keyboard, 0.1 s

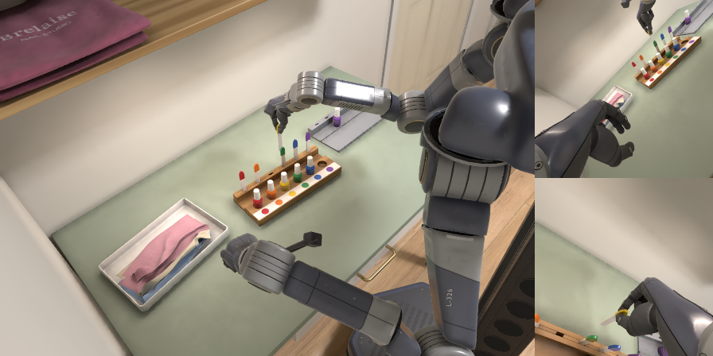R -28 745 962, -6 100 7, -54 -9 84, 0, tips 15 40 124, 16 54 125, 7 45 63, -11 43 56, -22 41 51. L -92 738 474, -4 100 7, 47 9 -88, 21, tips 15 -28 124, 23 -65 125, 6 -65 125, -10 -40 66, -21 -39 59. Base. Camera 895, -6 70 71, 100 8 0

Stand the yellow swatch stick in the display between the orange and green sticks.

R> a9 s13
